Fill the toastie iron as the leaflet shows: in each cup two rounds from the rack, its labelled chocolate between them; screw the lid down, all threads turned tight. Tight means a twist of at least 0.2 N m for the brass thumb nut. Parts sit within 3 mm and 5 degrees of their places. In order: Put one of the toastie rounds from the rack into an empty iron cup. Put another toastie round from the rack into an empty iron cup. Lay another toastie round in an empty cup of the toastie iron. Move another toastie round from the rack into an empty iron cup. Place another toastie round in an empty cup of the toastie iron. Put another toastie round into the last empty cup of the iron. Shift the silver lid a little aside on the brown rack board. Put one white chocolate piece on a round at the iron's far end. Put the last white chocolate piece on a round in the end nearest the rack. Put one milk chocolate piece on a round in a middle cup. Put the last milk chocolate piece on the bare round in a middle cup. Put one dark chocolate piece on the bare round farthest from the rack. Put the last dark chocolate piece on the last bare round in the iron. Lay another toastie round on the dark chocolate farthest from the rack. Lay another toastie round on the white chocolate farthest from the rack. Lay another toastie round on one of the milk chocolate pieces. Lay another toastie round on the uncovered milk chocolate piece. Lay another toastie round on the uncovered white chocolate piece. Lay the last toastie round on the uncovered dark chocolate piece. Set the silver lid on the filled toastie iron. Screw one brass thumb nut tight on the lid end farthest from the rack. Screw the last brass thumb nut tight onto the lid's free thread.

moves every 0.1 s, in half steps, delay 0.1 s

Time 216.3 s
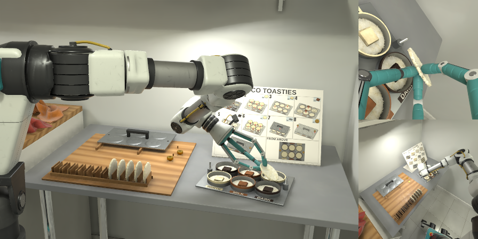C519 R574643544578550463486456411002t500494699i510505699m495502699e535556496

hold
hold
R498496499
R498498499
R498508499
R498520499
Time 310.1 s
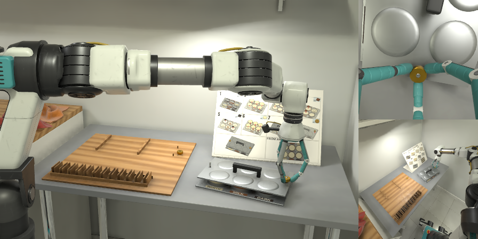C519 R595653546500600500581500558020t500484699i513509699m485509699e544547475

R497498498500636500500
R497498498500636500500t501510497i488493496m514491495
R497498498500636500500
R497498498500636500500
R497498498500636500500
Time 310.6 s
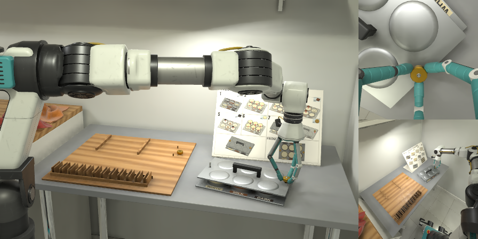C519 R595653547500600500596500471020t500485699i514509699m486510699e544547475

R497498498500636500500t501509497i488495496m513489495
R497498498500634500500
R497498498500634500500
R497500498500628500500t501507498i489496496m509492496
R497498498500592500500t500502499i496499499m503497499
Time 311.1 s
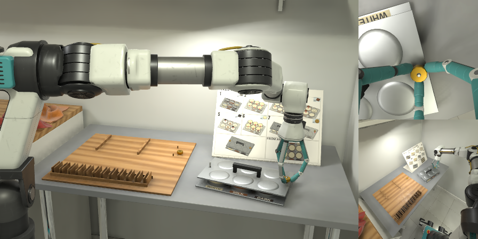C519 R596653547500600500526500404020t500484699i515509699m486510699e544546475

Rt500499500i500501500m499500500
Rt500499500i501501500m499501500
Rt500499500i501501500m498501500
Rt500498500i501501500m497501500
Rt500497500i502502500m497501500
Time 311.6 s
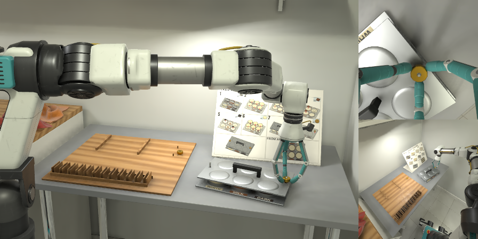C519 R595653547500600500496500400025t500482699i517510699m484511699e544546475

hold
Rt500498500
Rt500498500i501500500m499500500
R498496499500494500500m498500500
R498496499500456500500
R497498498500412500500
R497498498500380500500
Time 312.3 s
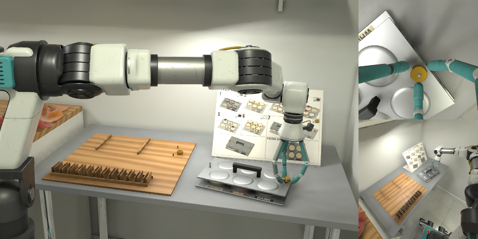C519 R596653547500600500511500401032t500478699i520511699m480512699e544547476

R497498498500368500500
R497496498500364500500
R497496498501364498500
R497496498501364498500
R497498498500364500500
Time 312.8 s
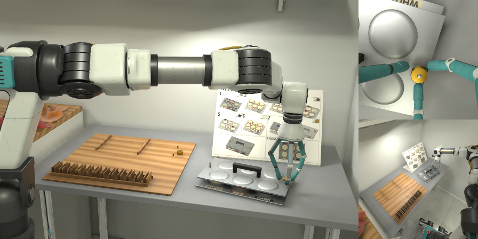C519 R595653547500600500589500454032t500478699i520511699m480512699e544546475

R498498499500364500500
R498498499500364500500
R498496499500364500500
R497496498500364500500
R497498498500364500500
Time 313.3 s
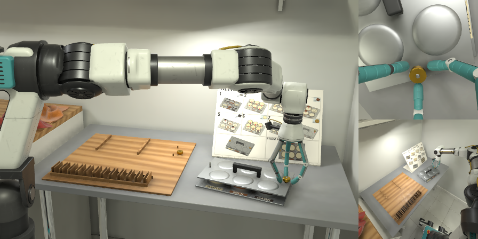C519 R596653547500600500590499543032t500478699i520511699m480512699e544546476

R497498498500364500500
R497496498500364500500
R497496498500364500500
R497496498500364500500
R497498498500364500500
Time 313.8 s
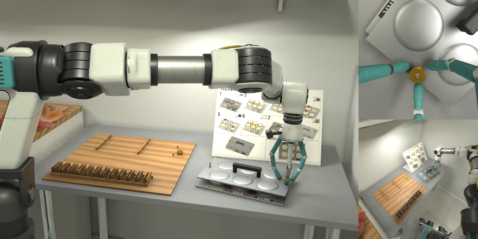C519 R595654547500600500500500600032t500478699i520511699m480512699e544546476

R497498498500364500500
R497498498500364500500
R498496499500364500500
R498496499500364500500
R498496499501364498500
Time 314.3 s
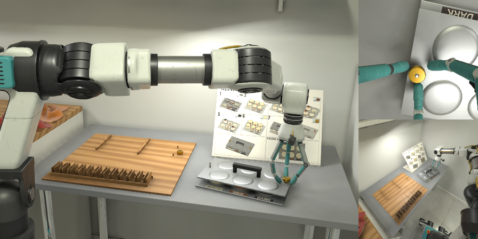C519 R595654547499600500415499552032t500478699i520511699m480512699e544546476

R497498498501364498500
R498498496501364498500
R498496496500364500500t500501500i498499500m501499500
R497496498500364500500t500504500i496498500m506496500
R497496498500372500500i496498500m508495500
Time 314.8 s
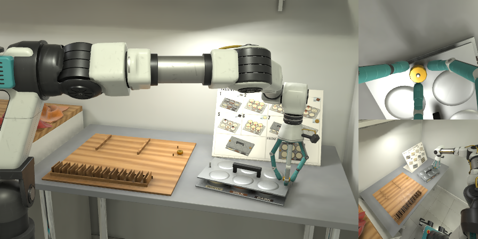C519 R596654547500600500407500464032t500478699i519511699m480512699e544546476

R497498498500410500500t500504500i496498500m503498500
R498496499500452500500t500504500i500499500
Rt500500501i498498499m502500499
Rt500503499i493495498m508496498
Rt500507497i487493495m514492495
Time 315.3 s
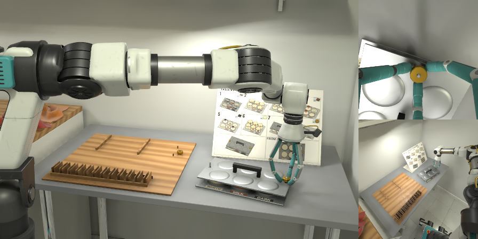C519 R596654547499600499444499417023t500482700i516510700m485509699e544546477

R497496498501508498500t500510496i485491495m515492495
R498496499501546498500
R498496499500590500500
R498496499500620500500t500508498i485493495
R500496497500632500500m513491495
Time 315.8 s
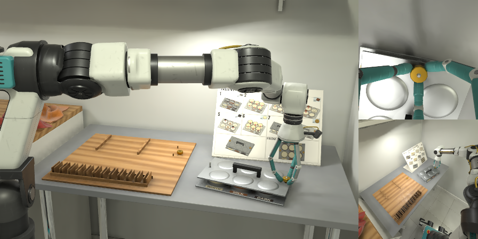C519 R596654547499600500421499439020t500484698i516508700m487508699e544546477

R500496497500636500500
R500496497500636500500
R500496497500636500500
R498496496500636500500t500504499i489495496m509494497
R498496496500638500500
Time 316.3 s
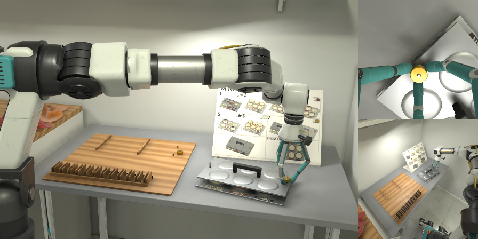C519 R596654547499600500406499535020t500483699i516509699m487508699e544546477

R498496496500638500500
R498496496498636499500
R498496496500636500500
R498496496500636500500
R496496495500638500500
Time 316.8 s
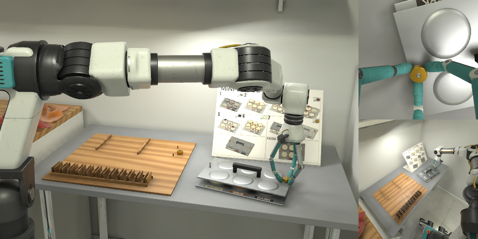C519 R596654547500600500472500596021t500483699i515509699m486508699e544545477

R496496495500636500500
R495496496500636500500
R495496496500636500500t500506498i488495496m511493496
R495496496500638500500t500507498i486494495m513492495
R495496496500638500500t500508498i485493495m514492495
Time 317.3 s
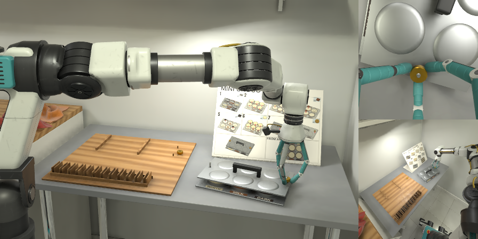C519 R596654546500600500574500567020t500483699i515509699m486508699e544545476

R494496498500636500500
R494496498500636500500
R496496499500636500500
R496496499500636500500
R496496499501636498500
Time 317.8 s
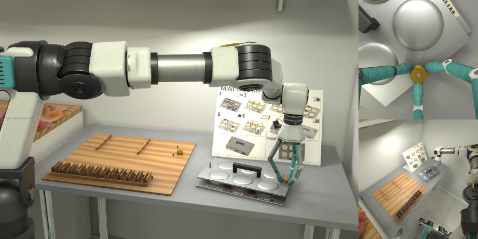C519 R596654546500600500596500471020t500483699i515509699m487508699e544544477

R496496499501636498500
R496496499500638500500
R497496500500638500500
R497496500500630500500t500506498i488495496m510493496
R497494500500590500500t500502500i496498499m503498499
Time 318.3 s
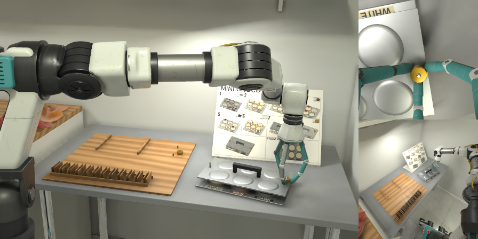C519 R595654546500600500525500403020t500483699i515509699m487508699e544544477

R497494498500548500500t500499500i501500500m499500500
Rt500499500i501501500m499501500
Rt500498500i501501500m498500500
Rt500497500i501501500m498501500
Rt500497500i502502500m497501500
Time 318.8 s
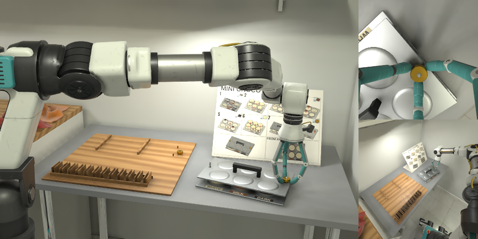C519 R595654546499600500494500400025t500481699i518510700m485509699e544544477

hold
Rt500499500m497502500
Rt500499500
R498496499501492498500t500499500
R498496499501454498500
R497496498500410500500
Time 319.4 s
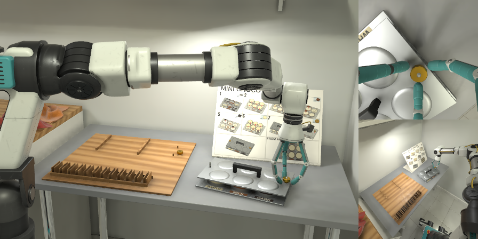C519 R595654546500600500498500400032t500478699i520512700m480511699e544544477

R497496498500380500500
R497498498500368500500
R498498499500366500500e502518504
R498496499500364500500
R496496499500364500500
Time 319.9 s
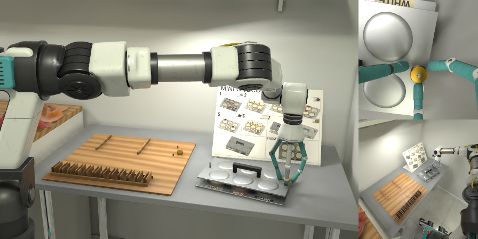C519 R596654546500600500583500444032t500478699i520512700m480511699e544545477

R497496498500364500500
R498496496500364500500
R498496496500364500500
R498496499500364500500
R497496498500364500500
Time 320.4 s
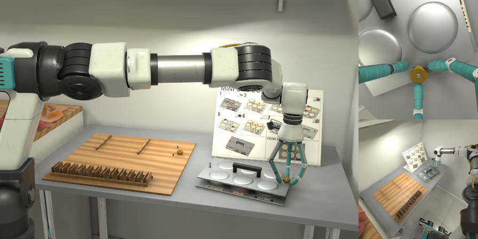C519 R596654546500600500591500542032t500478699i520512700m480511699e544545476

R497496498500364500500
R497496498500364500500
R498496499500364500500
R498496499500364500500
R498496499500364500500
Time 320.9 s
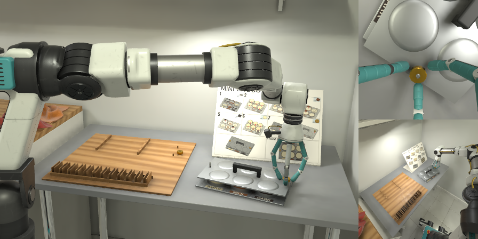C519 R596654546500600500522500598032t500478699i520512700m480511699e544544476

R497496498500364500500
R497496498500364500500
R498496496500364500500
R500496497500364500500
R498496499500364500500
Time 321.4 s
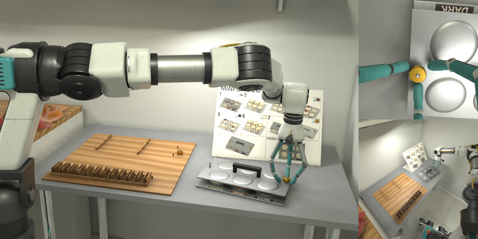C519 R596654546500600500428500570032t500478699i520512700m480511699e544545476

R497496498500364500500
R497496498500364500500
R497496498501364498500
R498496499501364498500t500502500i497498499m502499500
R498496499500364500500t500504500i495497499m504497500
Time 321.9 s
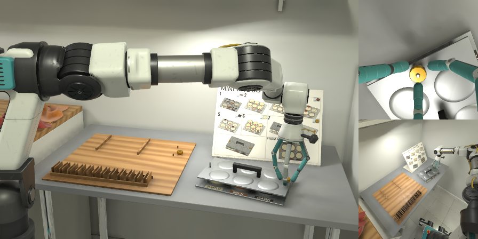C519 R596654546500600500403500475032t500478699i520512700m480511699e544545477

R497496498500372500500t500504500i495497500
R497496498500410500500t500504500i496498500m504498500
R497496498500452500500t500504500i501500500m504498500
Rt500502500i497497499m504498499
Rt500506498i491493497m509495497
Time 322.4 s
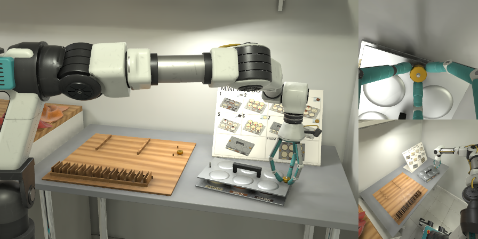C519 R596653546500600499443499418023t500482700i516510700m485508700e544545477

Rt500507497i489493496m510495496
R498496496501508498500
R498496499501546498500
R500496497501590498500
R500496497500620500500
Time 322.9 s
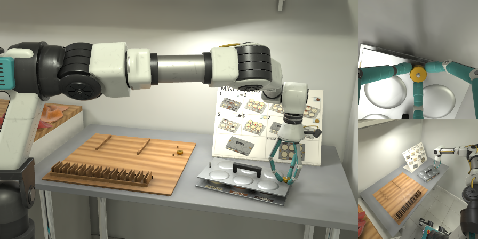C519 R596654546500600500432500427021t500483699i515509699m486508699e544545477

R500496497500632500500
R497496498500636500500
R497496498500636500500
R498496496500636500500
R500496497500636500500
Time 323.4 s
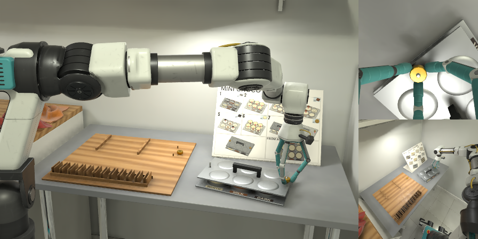C519 R596654546499600500404499527021t500483699i515509699m486508699e544544477

R498496496500636500500
R498496496500636500500
R497496498500636500500
R497496498500636500500
R497496498500636500500
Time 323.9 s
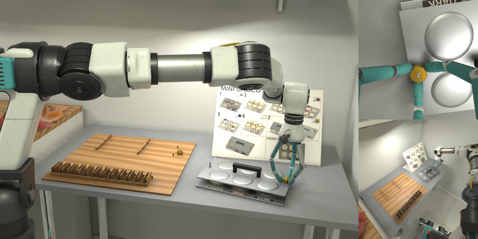C519 R596654546499600500463500593021t500483699i515509699m486509699e544544477

R497496498500636500500
R497496498500636500500i489495497m508494497
R497496498500636500500
R497496498498638499500
R497496498498638499500
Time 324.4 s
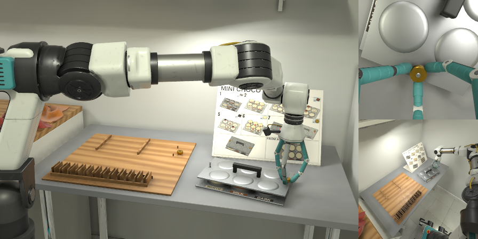C519 R596654546500600500568500573021t500483699i515509699m485508699e544544477

R497496498500636500500
R497496498501636498500
R497496498501636498500
R497496498500636500500
R497496498500636500500
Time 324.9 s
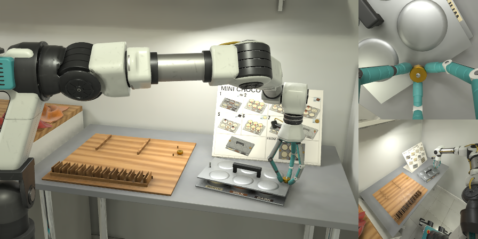C519 R596654546500600500598500480021t500483699i515509699m485508699e544543477

R497496498500636500500
R497496498500636500500
R497496498500636500500
R497496498500636500500
R497496498501630498500t500504499i493495497m507497498
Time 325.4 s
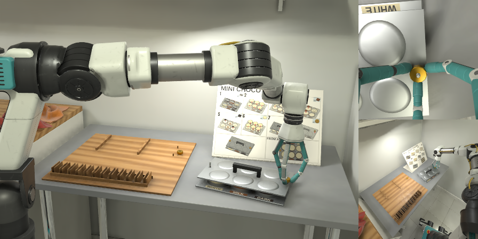C519 R596654546500600500534500406021t500483699i515509699m485508699e544543478

R497496498501592498500t500501499i497498499m502499499
R498496499500548500500t500499500i500501500m499500500
R498496499t500499500i501501500m498500500
Rt500499500i501502500m498501500
Rt500498500i502501500m498501500
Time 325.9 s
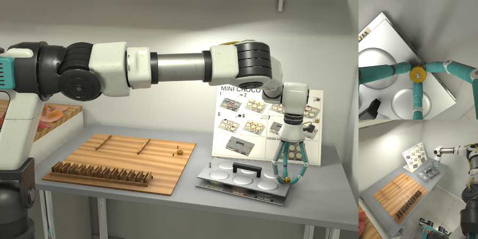C519 R596654546499600500494500400026t500480699i517511699m483509699e544543478

Rt500498500i502501500m498501500
Ri503501500m498502500
R497496498501492498500t500499500
R497496498501454498500m499501500
R497496498500412500500t500499501
R497496498500380500500
R498496499500368500500
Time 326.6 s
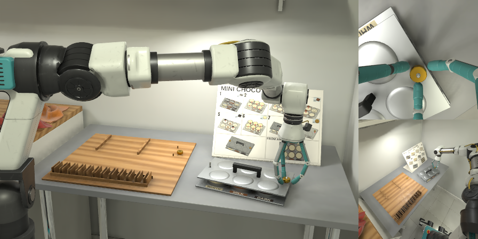C519 R596654546500600500527500404032t500478699i520512700m481511699e544543478

R497496498500366500500
R498496496500364500500
R497496498500364500500
R498496499500364500500
R497496498500364500500e502520501
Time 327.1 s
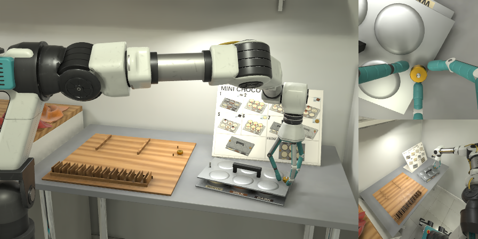C519 R596654546500600500592500462032t500478700i520512700m481511699e544543478

R497496498500364500500
R497498498502364501500
R497498498500364500500
R497498498500364500500
R498496499500364500500
